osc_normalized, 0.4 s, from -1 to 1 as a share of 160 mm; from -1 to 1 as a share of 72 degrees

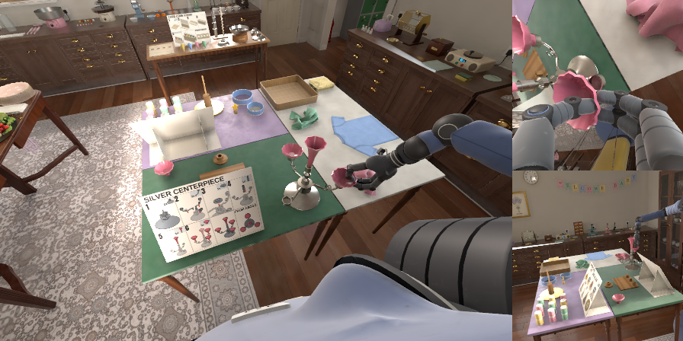R 448 -633 182, 33 36 -87, -58 -65 -49, 0, tips 0 -12 158, 15 7 161, -15 7 159. Base. Head -24 49. Camera 120 -68 881, 60 -25 -76, -41 -91 -2

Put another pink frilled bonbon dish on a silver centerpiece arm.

[0.045, -0.044, -0.012, 0.000, 0.000, 0.000, 1.00, 0.000, 0.000, 0.000, 0.000, -0.006, -0.011, 0.000, 0.000, 0.000, 0.000, 0.000, 0.000, 0.000, 0.000]
